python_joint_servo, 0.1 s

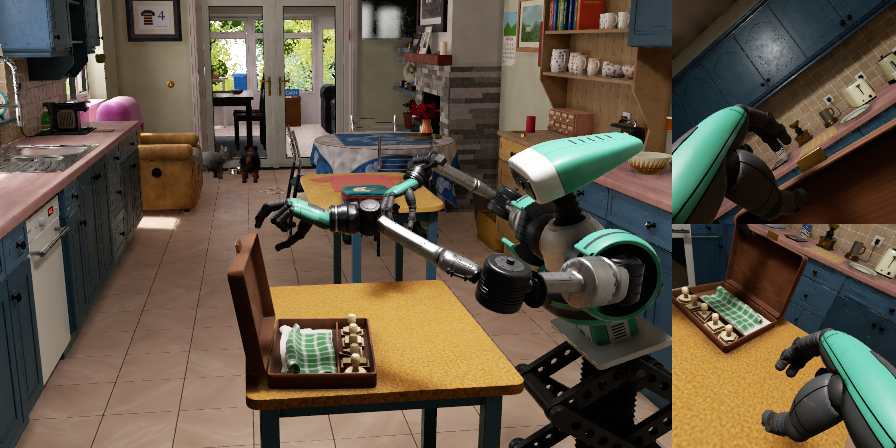R joints 119 100 -72 120 118 -68 12, 450 -307 223, 4 40 -91, 95 28 16, 47, tips 15 16 125, 24 77 126, 6 77 125, -10 40 66, -21 39 59. L joints 111 21 -76 70 16 -46 66, 819 42 299, 78 -9 -62, -62 7 -78, 53, tips 15 -13 125, 23 -80 126, 6 -81 125, -10 -40 66, -21 -39 60. Torso joints 121. Base. Camera 881 1632 714, -13 -96 -24, -99 13 0
right.servo_j([2.080, 1.746, -1.256, 2.088, 2.059, -1.180, 0.215])
right.gripper.move(0.047)
right.move_thumb(0.015, 0.016, 0.125)
right.move_index(0.024, 0.077, 0.126)
right.move_middle(0.006, 0.077, 0.125)
right.move_ring(-0.010, 0.040, 0.066)
right.move_little(-0.021, 0.039, 0.059)
left.servo_j([1.945, 0.370, -1.324, 1.224, 0.288, -0.799, 1.153])
left.gripper.move(0.053)
left.move_thumb(0.015, -0.013, 0.125)
left.move_index(0.023, -0.080, 0.126)
left.move_middle(0.006, -0.081, 0.125)
left.move_ring(-0.010, -0.040, 0.066)
left.move_little(-0.021, -0.039, 0.060)
torso.move(0.121)
base.move(0.000, 0.000, 0.000)

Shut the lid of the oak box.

right.servo_j([2.079, 1.744, -1.256, 2.088, 2.057, -1.181, 0.218])
right.gripper.move(0.046)
right.move_middle(0.007, 0.077, 0.125)
left.servo_j([1.943, 0.359, -1.325, 1.202, 0.284, -0.788, 1.153])
left.move_thumb(0.015, -0.012, 0.125)
left.move_middle(0.006, -0.080, 0.125)
left.move_ring(-0.011, -0.040, 0.066)
left.move_little(-0.022, -0.039, 0.060)
